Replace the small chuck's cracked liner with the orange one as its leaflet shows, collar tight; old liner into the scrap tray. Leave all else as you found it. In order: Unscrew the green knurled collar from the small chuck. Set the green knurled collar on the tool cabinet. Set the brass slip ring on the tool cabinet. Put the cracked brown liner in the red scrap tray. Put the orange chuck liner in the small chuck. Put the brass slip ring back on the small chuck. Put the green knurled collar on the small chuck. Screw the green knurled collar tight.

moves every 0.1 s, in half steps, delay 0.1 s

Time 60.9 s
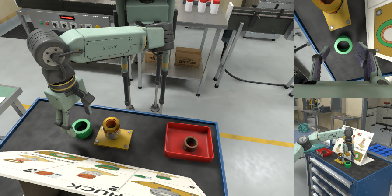C545 R450612334500600500456500410076e513573395

hold
R500510500500500500494
R500528500
R500542500
R499544498
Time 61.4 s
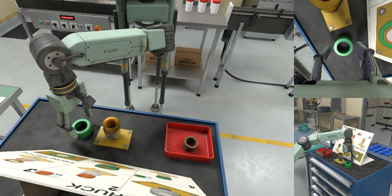C545 R450616334500600500456500410070e514574394

R500534500
hold
hold
hold
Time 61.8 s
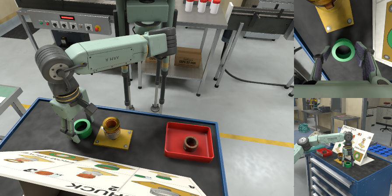C545 R450622334500600500456500410070e516577393

R500500500500500500476
hold
hold
hold
hold
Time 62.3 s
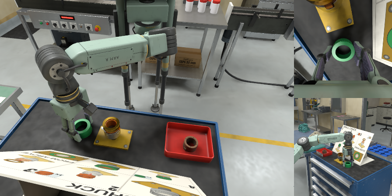C545 R450622334500600500456500410058e516577393

hold
hold
hold
hold
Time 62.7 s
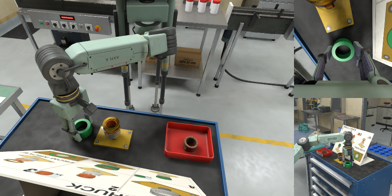C545 R450622334500600500456500410057e516577393

hold
R500472500500496500500
R502440499500494500500
R504410499500490500500
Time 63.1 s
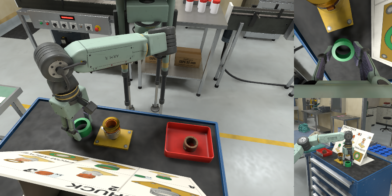C545 R450616334500600500458500409057e514575394

R515402497500486500500
R542418490500482500500
R573444485500478500500
R595474479500476500500
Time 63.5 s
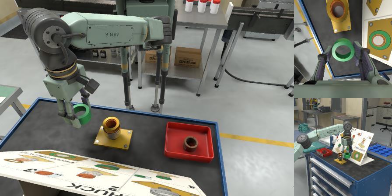C545 R456600332500600500467500405057e511569397

R600494478500476500500
R582508481500480500500
R560514487500486500500
R530512493
